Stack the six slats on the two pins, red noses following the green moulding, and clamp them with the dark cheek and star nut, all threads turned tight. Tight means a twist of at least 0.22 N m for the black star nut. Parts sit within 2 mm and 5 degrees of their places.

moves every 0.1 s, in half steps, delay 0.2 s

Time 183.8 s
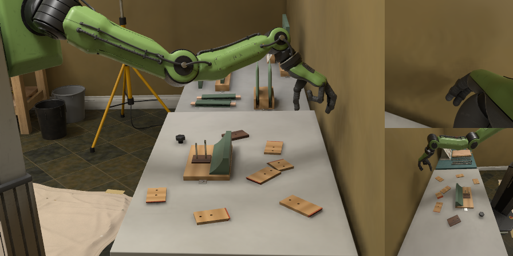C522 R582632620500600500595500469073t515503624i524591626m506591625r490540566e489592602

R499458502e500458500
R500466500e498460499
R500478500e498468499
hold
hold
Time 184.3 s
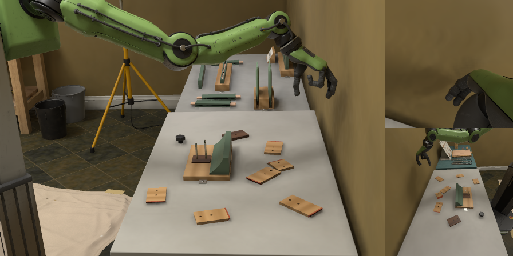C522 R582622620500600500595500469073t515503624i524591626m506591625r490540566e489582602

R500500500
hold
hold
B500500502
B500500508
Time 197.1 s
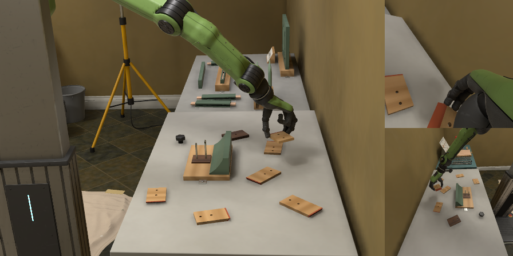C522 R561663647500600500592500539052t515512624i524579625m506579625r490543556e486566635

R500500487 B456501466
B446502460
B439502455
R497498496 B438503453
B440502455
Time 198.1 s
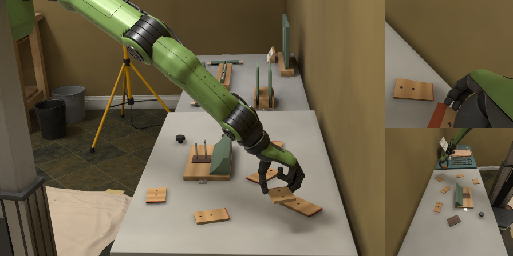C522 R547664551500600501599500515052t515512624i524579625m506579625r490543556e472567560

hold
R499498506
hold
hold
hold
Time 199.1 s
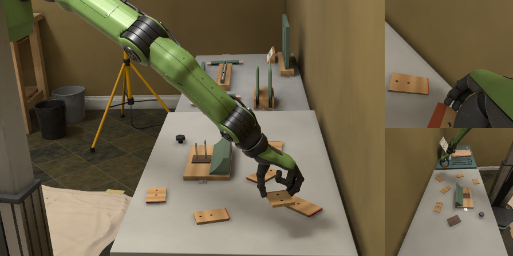C522 R547663551499600500599501515052t515512624i524579625m506579625r490543556e472566558

R493500563500478504500
R488500601499466506500
R482500619499460506500
R475496629499456506500
R467492626499454506500
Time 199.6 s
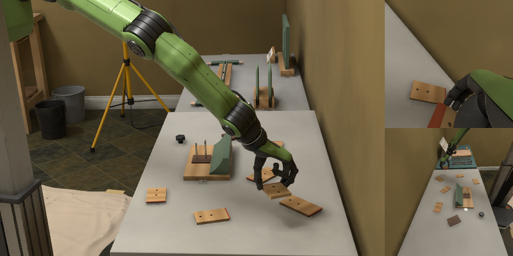C522 R545664569496600499593504535052t515512624i524579625m506579625r490543556e475562560

R461490625500454504500t499508500i501496500m500496500
R456490623503456504500
R448490621503456504500
R439490617502456501500
R427492609500456500500
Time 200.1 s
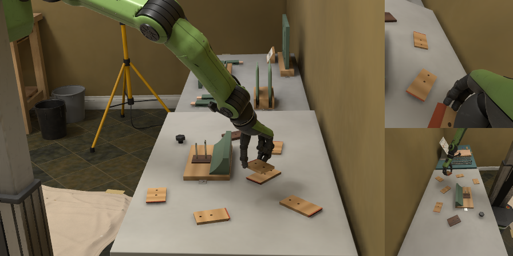C522 R534662601493600497572507569052t514512625i525578625m506579625r490543556e482554566

R416494600501456498500
R404498587504456497500t501509499i499496500
R394498576504458497500
R383500560504460497500
R380500548505462498500
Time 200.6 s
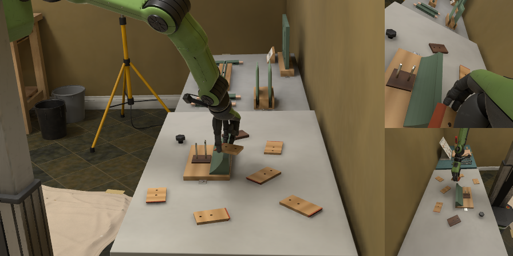C522 R512661626497600495540505591052t514512625i524579626m506579626r490543556e485551570

R391502531507468499500
R407500518505474498500
R432500508504482500500t502508499
R455498506503488499500
R477500502502494501500
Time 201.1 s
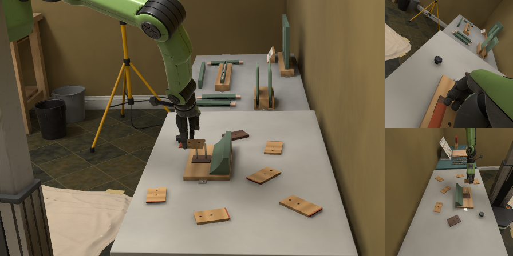C522 R486661633500600499515501599052t514512624i524579626m506579626r490543556e481555565

hold
hold
hold
hold
hold
R501500498
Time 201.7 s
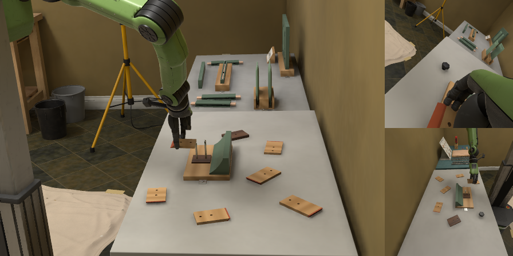C522 R484661634500600500512500599052t515512624i524579626m506579626r490543556e480556564

hold
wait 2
R512500499
R521500499
R518500500
hold
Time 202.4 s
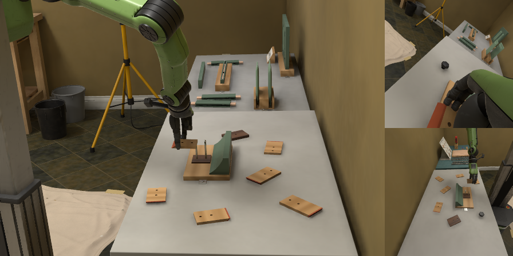C522 R486661633500600500512500599052t515512624i524579626m506579626r490543556e481555565

hold
hold
R499502502
R499514502e500514500
R500532500e500532500
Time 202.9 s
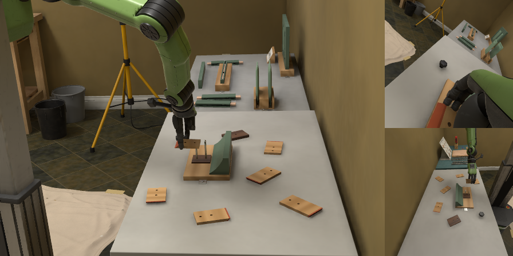C522 R487661633500600500512500599052t515512624i524579626m506579626r490543556e481555565

R500548500e495548496
R500558500e489560490
R501558503e489560490
R501554503e492554494
R500552504e498548499
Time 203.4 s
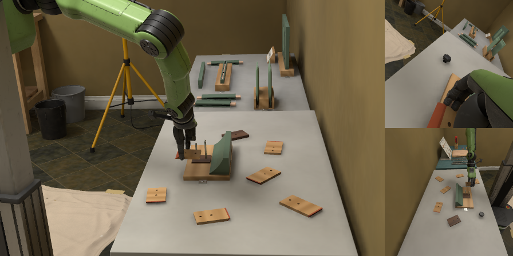C522 R487673633500600501512499599052t515512624i524579626m506579626r490543556e480567564

R500550504e500546500
R500544504e506540505
R498532504e512526512
R499516502e507512508
hold
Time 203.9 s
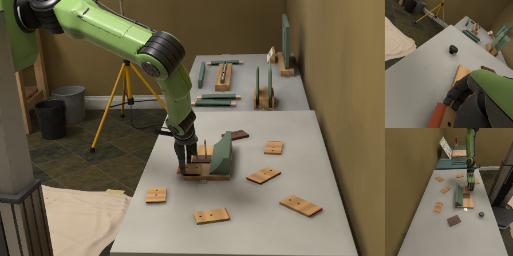C522 R487684633500600500512500599052t515512624i524579626m506579626r490543556e481578565

Rt499509500
hold
hold
Rt500505500i500498500m500498500
Rt501500500i500501500m500500501
Rt501498500i500502500m500502500
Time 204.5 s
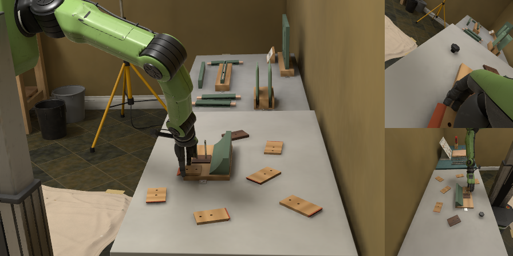C522 R487684634500600500512500599053t515511625i524578626m506579625r490543556e481579565

Rt500497500i500503500m500503500
Rt500497500i500504500m500505500
Rt500495500i500508500m500509501r500499502
Rt500497500m500510501r500499505
Rt500499500i500504500m500510501r500499505
Rm501509501r500499506
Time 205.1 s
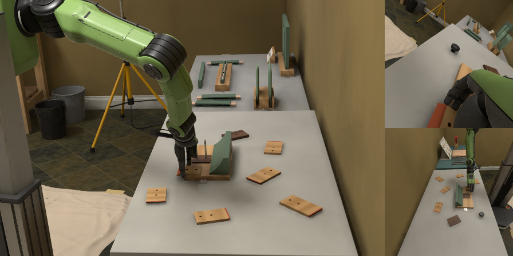C522 R487684633500600500512500599063t515506625i524585626m506582625r490542557e481579565

Rr500499505
Rr500499504
Rr500499502
Rm500506501
hold
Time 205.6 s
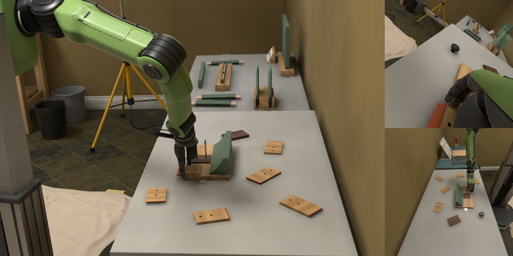C522 R487684633500600501512499599067t515506625i524588626m506587625r490540566e481579565

hold
R500496500
R500482500e503478504
R501466498e503462504
R499456497m500497500e502454501
R499460497m500495500e500460500
R498476499e500476500
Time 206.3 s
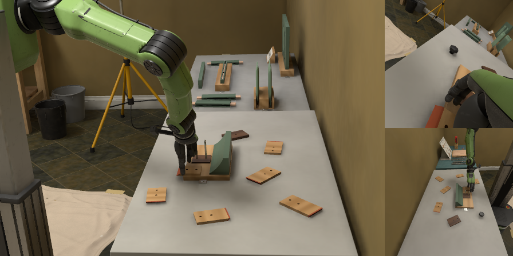C522 R487680634500600500512500599069t515506625i524588626m506593626r490540566e481573565

hold
hold
hold
hold
Rm500499499
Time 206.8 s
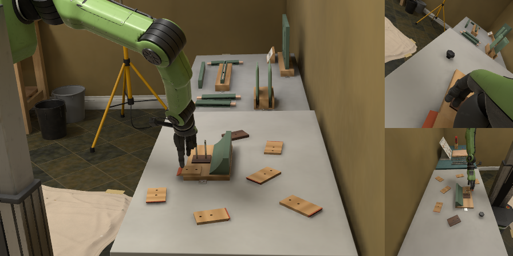C522 R487676633500600500512500599067t515506625i524588626m506588626r490540566e481570565

Ri499501500m500498499
Rt500495500i497506500m499487497
Rt500489500i494512500m499469480
Rt500484499i494514499m500460459
Rt500487498i494511497m501471455
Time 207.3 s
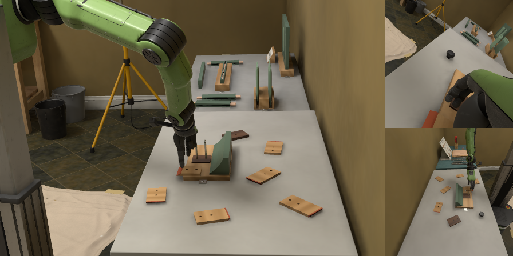C522 R487676633500600500512500599067t515504625i522591626m506580624r490540566e481570565

hold
Rt500497499
Rm500500496
hold
hold
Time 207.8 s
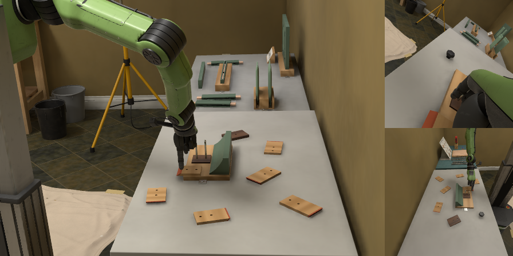C522 R487676633500600500512500599070t515488623i515601625m506544575r490540566e481570565

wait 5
R495500497500498500500t500510501i500497500
R489502495t500517501i500489500
R491502496500498500500t500516501
Rt500507501
Rt500505501i500502500
Rt500509500i500495501m500500498r500500498
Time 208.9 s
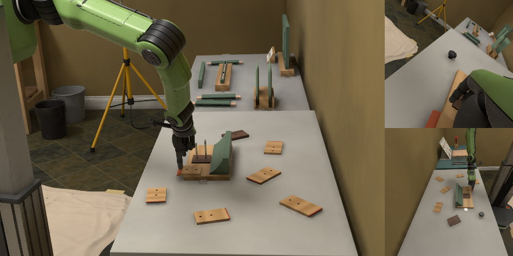C522 R485676633500600500511500599048t515504624i515590626m506544574r490540566e481570564

Rt500502500i500496500m500499500r499500500
R497500501t500504500i500491500m500500498r500500499
R495498502t500504500i500493500m500500497r500500497
Rt500497500i500503500m500500501r500500501
Rr500500502
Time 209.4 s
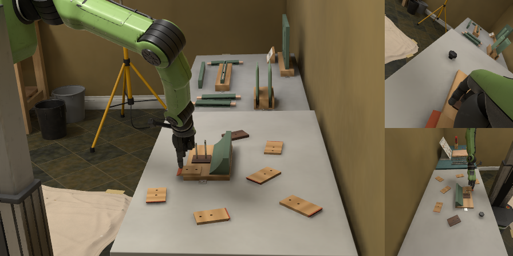C522 R485676633500600500511500599039t515509625i515584626m506544573r490540565e481570564

hold
hold
R500502500
R498510499e498512499
R498526499e500526500
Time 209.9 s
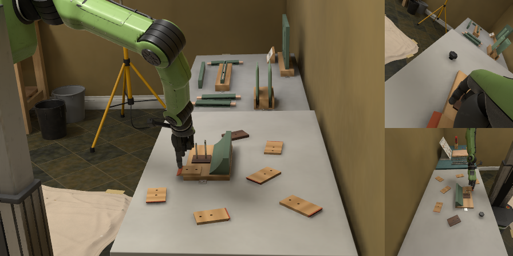C522 R485676633500600500511500599045t515506625i515588626m506543574r490540566e481570564

R500540500e500540500
R502544501e500544500
R501536503e500536500
R499518502
hold
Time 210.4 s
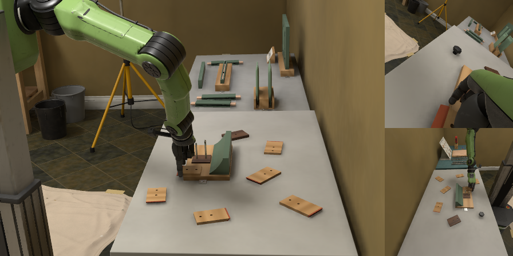C522 R485685633500600500511500599045t515506625i515588626m506543574r490540566e480579564

hold
hold
hold
Rt500503500i500497500
hold
hold
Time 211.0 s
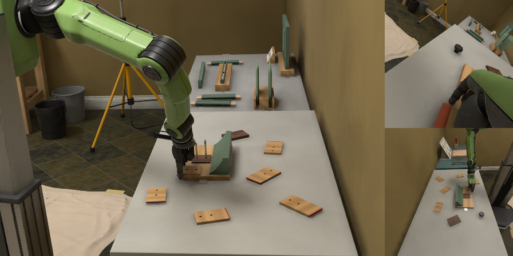C522 R485685633500600500511500599045t515506625i515588626m506543574r490540566e480579564

Rt500503500i500497500
Ri500497500
Ri500497500
Rt500503500i500497500
Ri500497500
Rt500503500i500496500
Rt500503500i500496500
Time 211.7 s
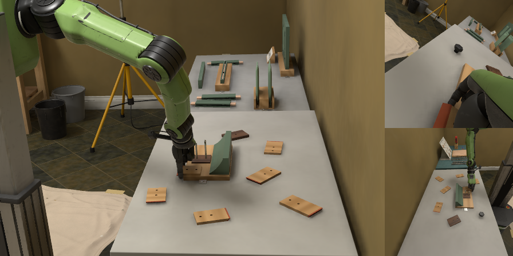C522 R485685633500600500511500599035t515512625i515581626m506543574r490540566e480579564

Rt500502500i500498500
Rt500506499i500494499m500500498r500500498
Rt500508499i500492499m500500497r500500497
Rt501509499i501491499m500500497
Rt501510499i501491499m500500497r500500497
Rm500500497r500500497
Rm500500497
R500496500m500500497r500500497
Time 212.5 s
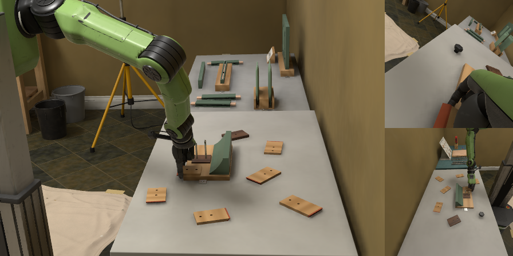C522 R485685633500600500511500599033t515513624i516580625m506543570r490540562e480579564

R500486500e500486500
R500468500m500500497r500501497e502468501
R498452499e505452504
R498442499m500500497r500501498e508440511
R498440499e510440511
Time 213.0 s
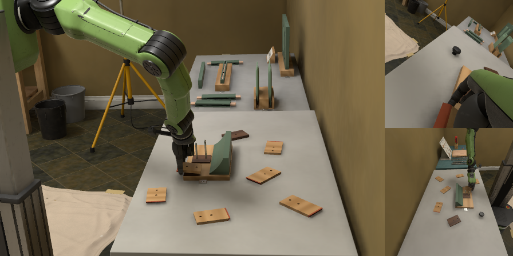C522 R485680633499600500510500599033t515513624i516580625m506544565r490541558e481574565

R501446498e505448504
R499450497m500501499r500501499e498456499
R499458497e492466489
R499474497e490480489
R499492497501500498500
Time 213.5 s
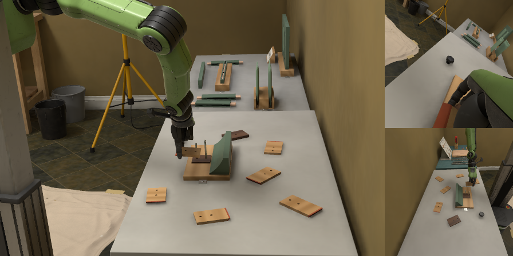C522 R485667633499600499510501599034t515513624i515580625m506544563r490542556e481561565

hold
hold
hold
hold
B495500502
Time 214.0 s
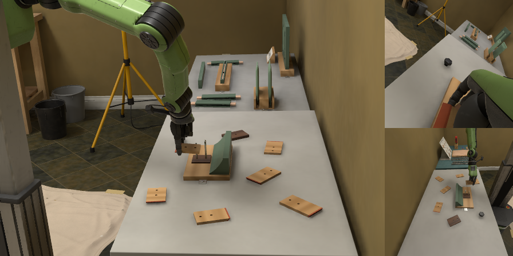C522 R485666633500600500510500599034t515513624i516580625m506544563r490542556e480560564

B483500507
B468500512
B454499516
B445499520
B442499521
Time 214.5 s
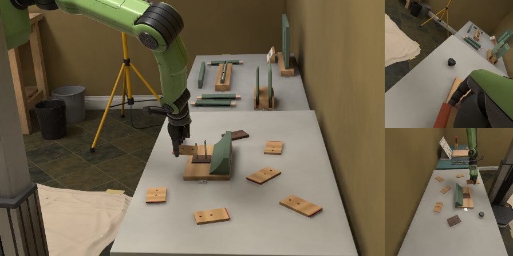C522 R481666627500600499507501600034t515513624i515580625m506544563r490542556e479560557

R500498500 B445499520
B454499518
B467500513
B484500505
R500502504
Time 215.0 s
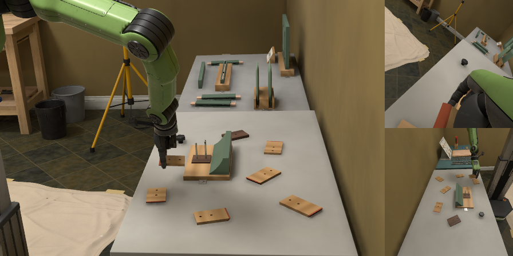C522 R473665608500600500500500600034t515513624i516580625m506544563r490542556e475560540

hold
hold
hold
hold
R528492493503502517500 B500500500
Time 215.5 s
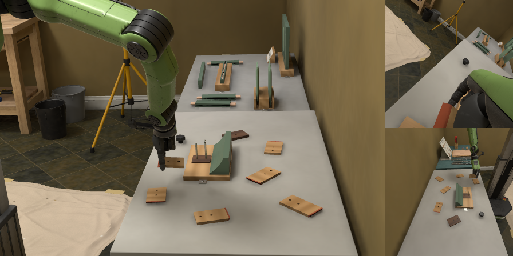C522 R473666608500600500500500600034t515513624i515580625m506544563r490542556e475560540

R558484490504506535500
R575472486502508543500
R575458482501508545500
R571444476501508545500
R564436472501508540500
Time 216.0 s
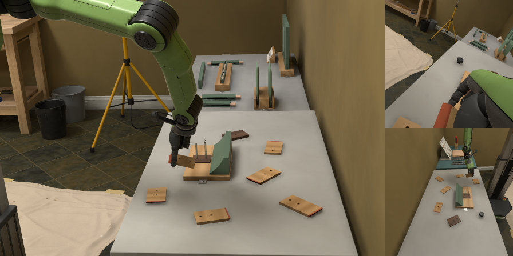C522 R485660606473596502505499600034t515513624i515580625m506544563r490542556e479554546

R547444476501508531500
R529460485501506522500
R514480493
hold
R498498499
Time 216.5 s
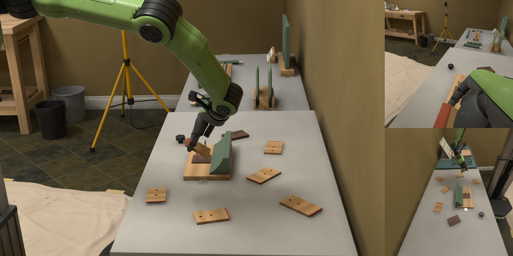C522 R495648601450587505511500599034t515513624i515580625m506544563r490542556e481552549

hold
hold
R499508502e500508500
R499524502e500524500
R500540500e500538500
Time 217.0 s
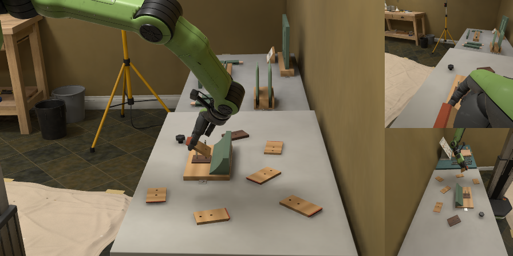C522 R495649600450587505510500599034t515513624i515580625m506544563r490542556e481553549

R500552500e499548497
R500556500e497550496
R500556500e497550496
R502552501e499548497
R501548503e500546500
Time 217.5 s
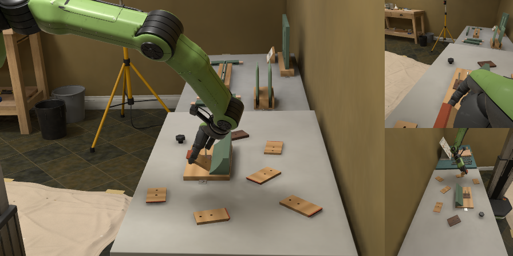C522 R495661600451587506511500599034t515513624i515580625m506544563r490542556e481565549

R501548503e500546500
R502544501e501544503
R502532501e503538504
R502516501e501520503
hold
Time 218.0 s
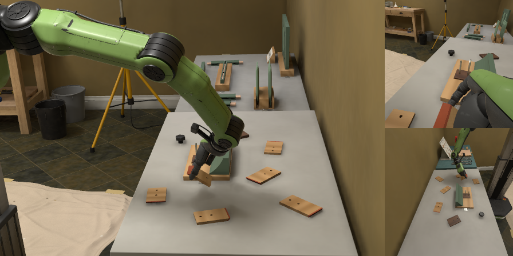C522 R495672600450587505511500599034t515513624i515580625m506544563r490542556e481576549

hold
R498498499t499508499r500501500
Rt499506500i500493500m500500501r500500501
Rt499504500i500495500m500500502r500500502
Rt500504500i500496500m500500503r500499503
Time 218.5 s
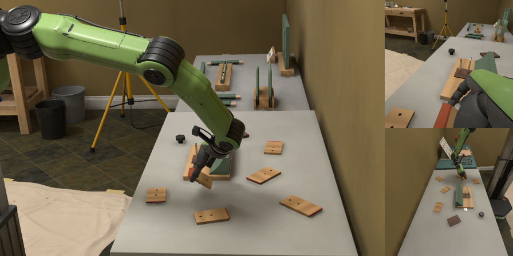C522 R495673601450587505510500599034t514513624i515580625m506544563r490543556e481577549

Rt501503500m500499504r500499503
Ri500497500m500499504r500499503
Rm500500503r500499503
Rt500503500i500498500m500500503
Rr500499502
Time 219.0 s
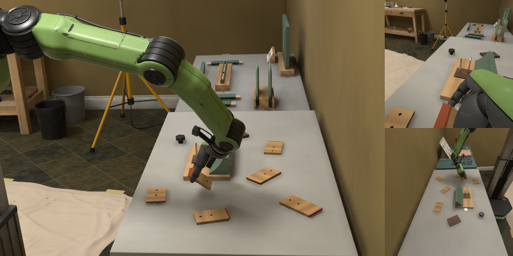C522 R495673600450587505510500599035t515512625i515580626m506544568r490541561e481577549

Rm500500502
Rt500502500r500500502
Rm500500501
hold
Rm500500501
